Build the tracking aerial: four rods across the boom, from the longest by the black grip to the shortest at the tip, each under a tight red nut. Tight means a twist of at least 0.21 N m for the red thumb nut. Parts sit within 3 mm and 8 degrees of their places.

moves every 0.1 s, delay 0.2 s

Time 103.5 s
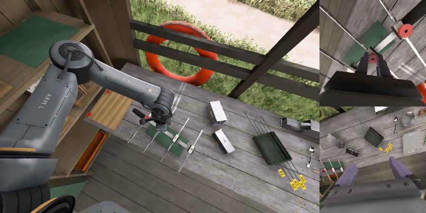C564 R660581267500600502587501451094e591512226 L503671300500600500520500598027e442565316

L500501501501553500500e508487498
L500501501501553500500
L500501501501554500500
L500501501501554500500
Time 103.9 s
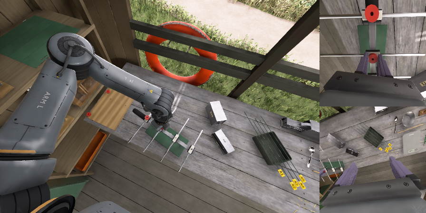C564 R660581267500600502587501451094e591512226 L503671300500600500585500552026e445560315

L500500501501554500500e503497499
L500500501500553500500
L500500501500553500500e500501500
L500500501501554500500
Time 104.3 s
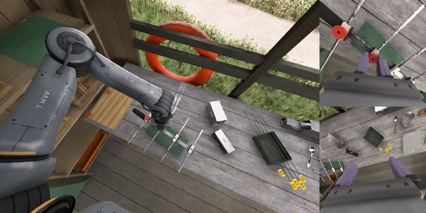C564 R660581267500600502587501451094e592512226 L503671299500600500596500473026e446557314

L500500501501554500500e500502500
L500500501500554500500
L500500501500553500500e500500500
L500500501501553500500e500501500
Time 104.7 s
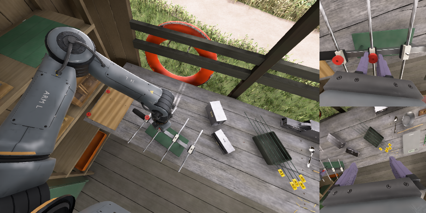C564 R660581267500600502587501451094e591512226 L503671300500600500555500416026e446557314

L500500500500554500500e500503500
L500500500500554500500e500501500
L500500500500553500500e503498499
L500500500500554500500e500501500
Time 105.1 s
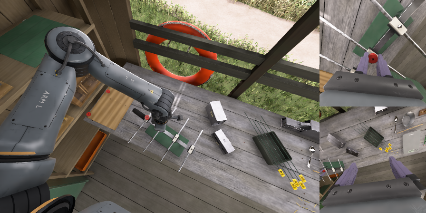C564 R660581267500600502587501451094e592512226 L503671300500600500476500403026e446557314

L500500500500554500500
L500500500500553500500
L500500500500553500500
L500500500501554500500
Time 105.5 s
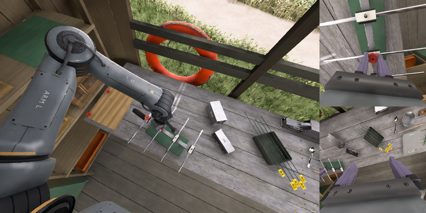C564 R660581267500600502587501451094e592512226 L503671300500600500413500451026e446557314

L500500500500550500510
L499501500500531500500
L499502501500506500500
L499502501500478500500
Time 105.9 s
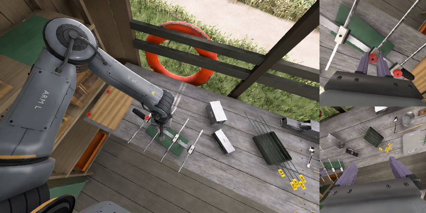C564 R660581267500600502587501451094e592512226 L503671300501600500403501526026e450551313

L500501500500455500500
L500500500500446500500
L500500500500445500500e493512503
L500500500500446500500
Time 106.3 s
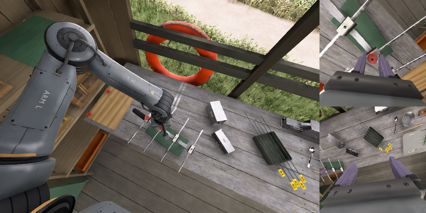C564 R660581267500600502587501451094e592512226 L503672300500600500404500471036e447556314

L501500500500446500500
L500500500500445500500
L500500500500445500500
L500500500500445500500e495510501
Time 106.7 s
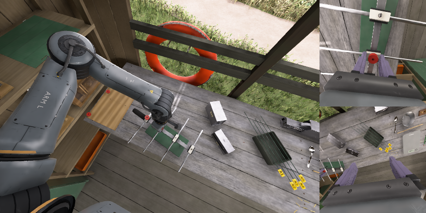C564 R660581267500600502587501451094e591512226 L503672300500600500457500410036e444562315

L500500500500446500500
L500500500500446500500
L500500500500445500500
L500500499501445500500
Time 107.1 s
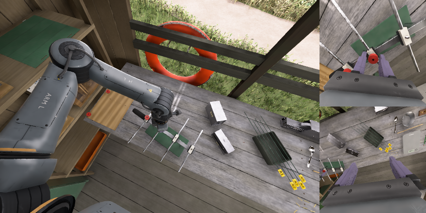C564 R660581267500600502587501451094e591512226 L503672300500600500528500404036e442565316

L500500499500446500500e498511500
L500500500500445500500
L500500501500445500500
L500501500500445500500e496508500
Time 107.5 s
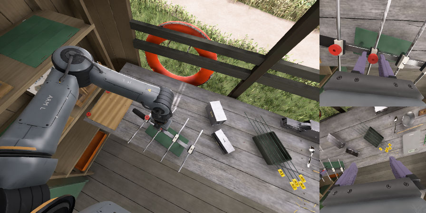C564 R660581267500600502587501451094e592512226 L503672300500600500594500467036e439572316

L500501500500446500500e500500500
L500500500500446500500e501498500
L501499500500445500500
L500500500500445500500e501500500
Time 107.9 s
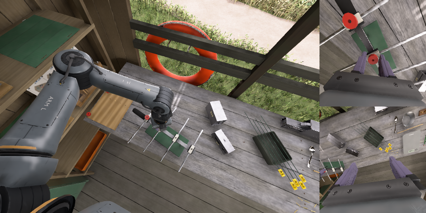C564 R660581267500600502587501451094e591512226 L503672300500600500588500547036e438574316

L500500500500446500500e503497500
L500500500500446500500
L500500500500445500500e500500500
L500501500500445500500e502498500
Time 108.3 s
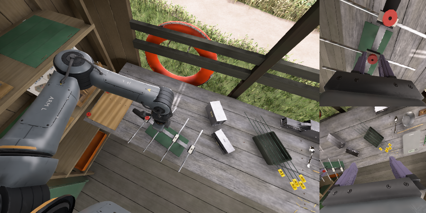C564 R660581267500600502587501451094e592512226 L503672300500600500534500594036e438574316

L500500500500445500479e500501500
L500500499499445499500e501498500
L500500499500449500500
L500499501500469500500
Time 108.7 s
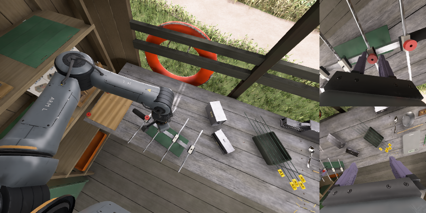C564 R660581267500600502587501451094e591512227 L503672300500600500452500588036e438575316

hold
L499500500500498500500
hold
hold
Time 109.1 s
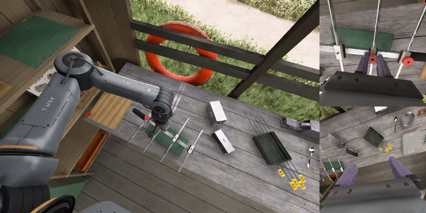C564 R660581267500600502587501451094e591512226 L503672300500600500423500564026e438575316

hold
L499500500500524500500e504493500
L499500500500547500500
L499500500500554500500e506487501
Re500501497 L499500500500555500500
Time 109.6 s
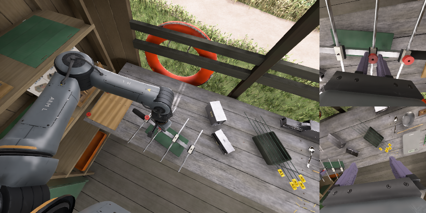C564 R660582267500600502587501451094e591512227 L503672300500600500440500580026e439573316

L499500501500556500500
L500500501501556500500
L500500501501556500500
L500500501501555500500
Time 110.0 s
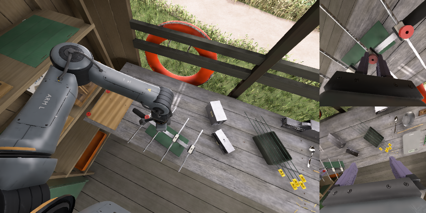C564 R660581267500600502587501451094e591512226 L503672300500600499519501598025e441567316

L500500501501555500500e507485499
L499500501501555500500
L499500501501555500500
L499500501501555500500e509486497
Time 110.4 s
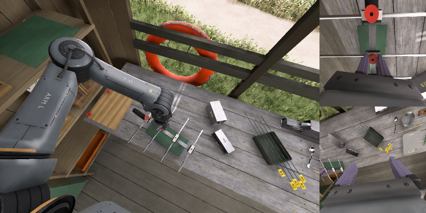C564 R660581267500600502587501451094e591512226 L503672300500600499586500551025e443562315

L499500501501554500500
L499500501501555500500e503497499
L499500501501555500500
L499500501500555500500e500501500
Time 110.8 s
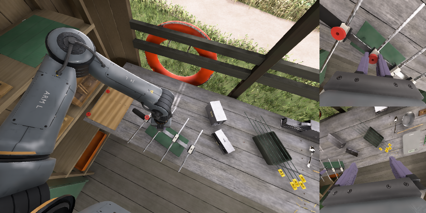C564 R660581267500600502587501451094e591512226 L503672300500600500595500470025e446557314

L499500501500555500500
L499500501500555500500e497503501
L499500501500555500500
L499500501500554500500e499500500
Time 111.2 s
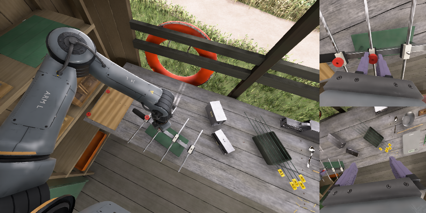C564 R660581267500600502587501451094e591512226 L503672300500600500541500409025e446558315

L499500501500554500500e499500500
L499500501501555500500e497502501
L499500501500555500500e500501500
L499500501500555500500e500497500
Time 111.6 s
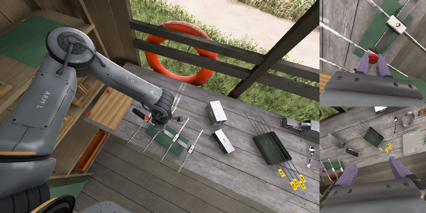C564 R660581267500600502587501451094e591512226 L503672300500600500460500408025e446558315

L499499501501555500500e500500500
L499499502501554500500
L499499502500554500500
L499499502501551500511e511482495
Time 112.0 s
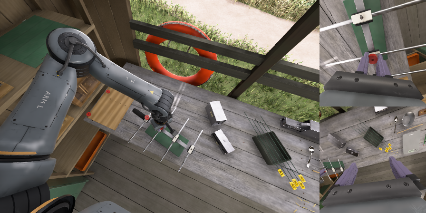C564 R660581267500600502587501451094e591512226 L503672299500600500409500459025e446558315

L499499502501532500500
L499499502500507500500
L500500501500478500500
L500501499500455500500e496509502
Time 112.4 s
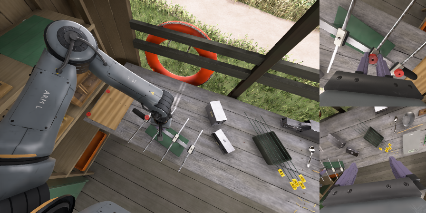C564 R660581267500600502587501451094e591512226 L503672300500600500403500526036e449553313

L500500499500447500500
L500500499500446500500
L501500500500445500500
L500500500500445500500
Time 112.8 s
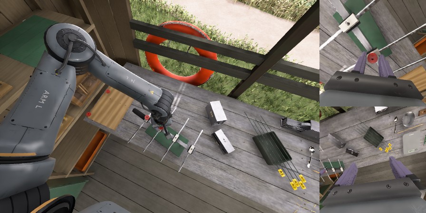C564 R660581267500600502587501451094e591512226 L503672300500600500408500462036e446557314

L500500500500446500500
L500500500500445500500
L501500500500445500500e496509501
L500500500500446500500
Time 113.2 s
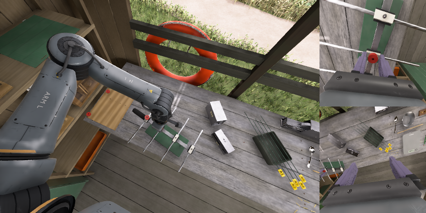C564 R660581267500600502587501451094e591512226 L503672300500600500467500406036e442564315

L500500500500446500500
L500500499500445500500
L500500500500445500500
L500500500500445500500
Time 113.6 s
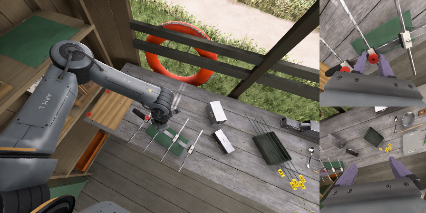C564 R660581267500600502587501451094e591512226 L503672300500600500538500407036e441568316

L500500500500445500500e497508500
L500500500500446500500
L501500500500446500500e498506500
L500501500500445500500e501499500
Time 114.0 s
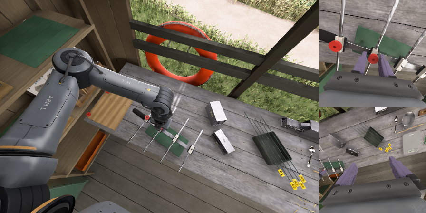C564 R660581267500600502587501451094e591512226 L503672300500600500597500476036e438573316

L500500500500445500500
L500500500500445500500e501499500
L500501499500445500500e503497500
L500499500500446500500
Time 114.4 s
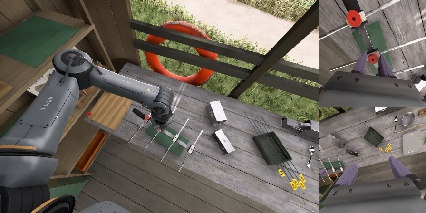C564 R660581267500600502587501451094e591512226 L503672300501600500588499547036e438574316

L500500500499446500500e499502500
L500501500499445500500e502499500
L500500500500445500500
L500499500500445500480e502497500
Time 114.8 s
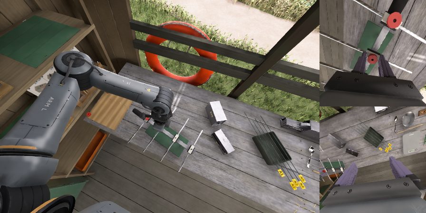C564 R660581267500600502587501451094e591512226 L503672300500600500514500599036e438574316

L500500500500445500500
L501500501500450500500e499502500
L500500500500469500500
L499500500500489500500
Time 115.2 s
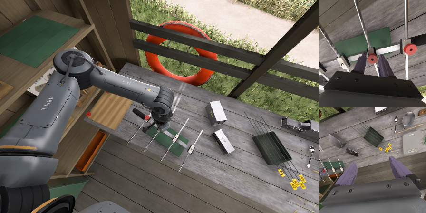C564 R660581267500600502587501451094e591512226 L503672300500600500436500577035e438575316

hold
hold
hold
hold
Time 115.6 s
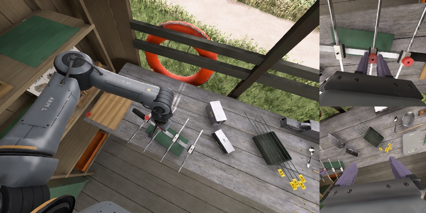C564 R660581267500600502587501451094e591512226 L503672300500600500423500564027e438575316

L499500500500523500500
L499500500500547500500
L499500500500555500500e506489500
L499500501500555501500
L499500501500556501500
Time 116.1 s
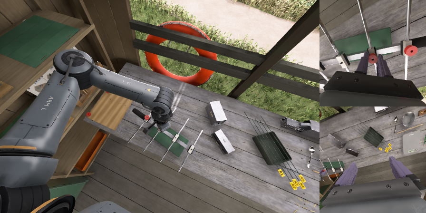C564 R660581267500600502587501451094e591512226 L503672300500600500468500595027e439573316

L499500501500556500500e505487500
L499500501501555500500
L499500501501555500500
L499499501500556500500e506485499
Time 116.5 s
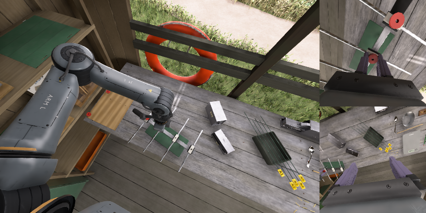C564 R660581267500600502587501451094e591512226 L503672300500600500540500592027e441568316

L499499501500555500500
L499499501501555500500
L499499502501556500500
L499499502501555500500e509485497
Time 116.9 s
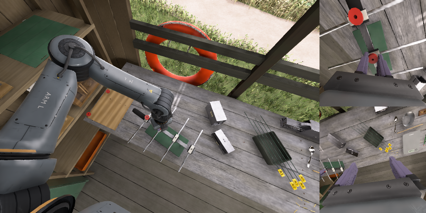C564 R660581267500600502587501451094e591512226 L503672299500600499598500522027e444562315

L499499502501555500500e506490498
L499499502501555500500e502497499
L499499502500555500500
L499499501500555500500e499500500
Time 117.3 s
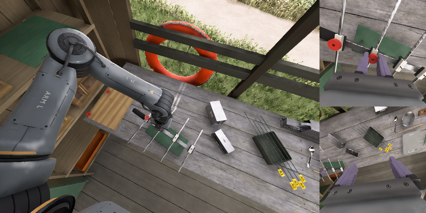C564 R660581267500600502587501451094e591512226 L503672300500600500582500442027e446558315

L499499501501556500500
L500499501501555500500e498502501
L499499501500555500500
L499499501500555500500e499500500
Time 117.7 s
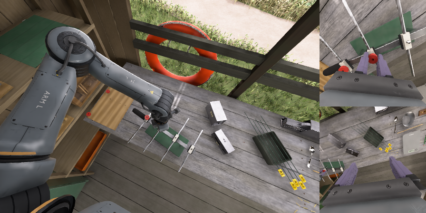C564 R660581267500600502587501451094e591512226 L503672300500600500511500401027e446558315

L499499501500555501500
L499499501500555501500e500501500
L499499501500554500500
L499499501500554500500
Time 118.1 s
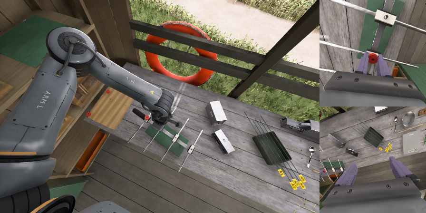C564 R660581267500600502587501451094e591512226 L503672300500600500433500425027e446558314

L499499501501555500500
L499499501501555500500
L499499501500551500510
L499499501500531501500
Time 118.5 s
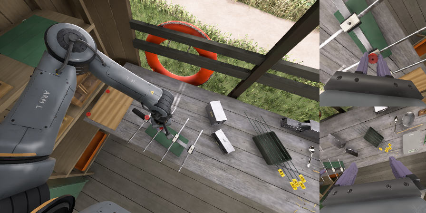C564 R660581267500600502587501451094e591512226 L503672300501600500400501499026e449553313

L499499501501507501500
L499499501501478500500
L500499500500456500500
L500500499500447500500
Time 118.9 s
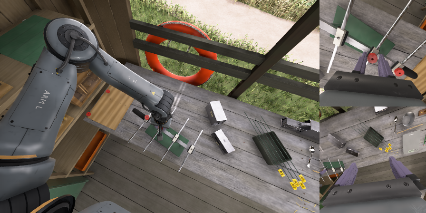C564 R660581267500600502587501451094e591512226 L503672300500600500401500511037e449552313

L500500499500445500500
L500501499500445500500
L500501500500445499500e493512502
L501500500500446499500
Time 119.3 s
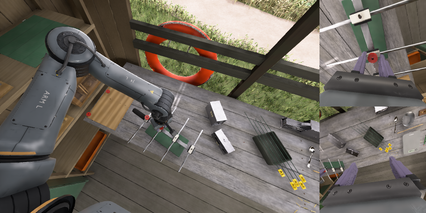C564 R660581267500600502587501451094e592512226 L503672300500600500424500435037e445559315

L500499500500446500500
L500500500500445500500
L500500500500445500500
L500500500500445500500
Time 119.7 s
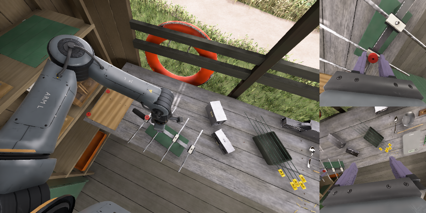C564 R660581267500600502587501451094e591512226 L503671300500600500487500401037e443563315

L501500500500445500500e497510501
L500500500500446500500
L500500500500446500500
L500500500500445500500
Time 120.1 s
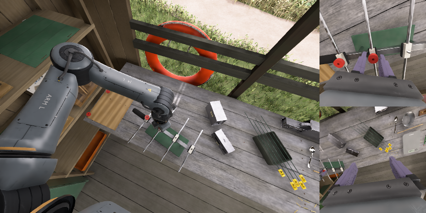C564 R660581267500600502587501451094e592512226 L503671300500600500565500424037e440568316

L500501499500445500500e496509500
L500501499500446500500
L500500500500446500500e500499500
L501499501500445500500
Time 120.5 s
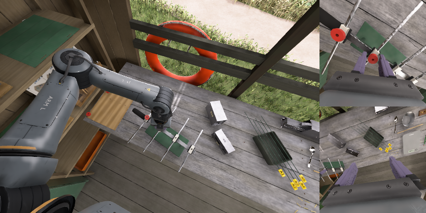C564 R660580267500600502587501451094e592512226 L503671300500600500600500507037e438574316

L501499501500445500500e500500500
L500501499500445500500e503497500
L500500500500446500500
L500500500500446500500e500500500
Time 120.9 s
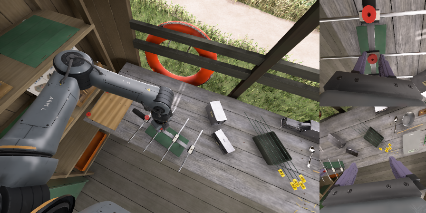C564 R660581267500600502587501451094e592512226 L503672300500600500561500579037e438573316

L499500500500445500500e502497500
L500500500500445500500
L500500500500445500479e498503500
L500500499499446500500
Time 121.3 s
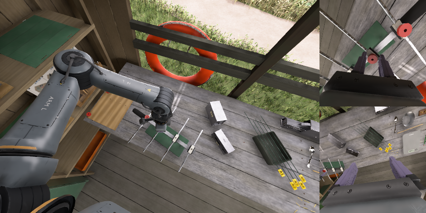C564 R660581267500600502587501451094e591512226 L503672300500600501482499598037e438575316

L500500500500449500500e497504500
L500501500500468500500
hold
hold
